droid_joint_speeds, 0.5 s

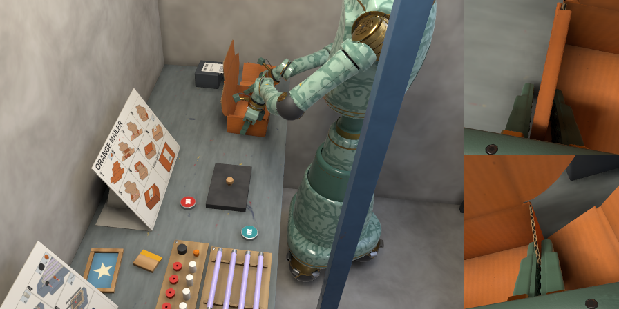R joints 1 14 -36 96 -14 -58 71, 447 -148 855, 78 -4 -63, -6 -100 0, 2. L joints 48 18 -90 82 52 -86 99, 428 83 824, 34 10 -94, -4 -99 -12, 19. Torso joints 459. Base. Camera 251 1500 1968, 12 -74 -67, -99 -16 1

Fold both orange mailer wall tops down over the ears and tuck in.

[0.00, 0.00, 0.00, 0.00, 0.00, 0.00, 0.00, 1.00, -0.01, 0.05, 0.02, 0.04, -0.04, 0.15, -0.05, 0.85, 0.000, 0.000, 0.000, 0.000]
